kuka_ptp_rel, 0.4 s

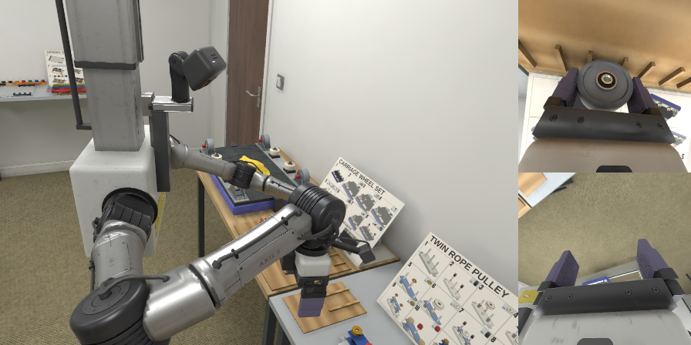R joints 151 73 -130 107 111 -104 31, 407 -448 438, 0 0 -100, 0 -100 0, 94. L joints 61 21 -68 59 48 -74 53, 695 199 44, 29 9 -95, -27 96 0, 75. Torso joints 345. Base. Camera 233 -927 932, 14 88 -46, 99 -12 7

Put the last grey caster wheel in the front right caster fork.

R: PTP_REL {A1 -0.02, A2 0.01, A3 0.00, A4 0.07, A5 0.02, A6 0.05, A7 0.06}
L: PTP_REL {A1 0.48, A2 2.67, A3 0.17, A4 4.89, A5 0.71, A6 -2.46, A7 1.31}
L: GRIP(65.8)
